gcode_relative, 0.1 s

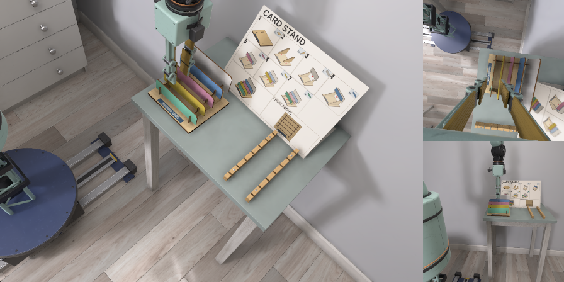R 571 -356 188, 0 1 -100, 100 -1 0, 40. Base. Camera 86 -821 947, 44 26 -86, 69 -71 14

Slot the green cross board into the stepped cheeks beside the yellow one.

M2
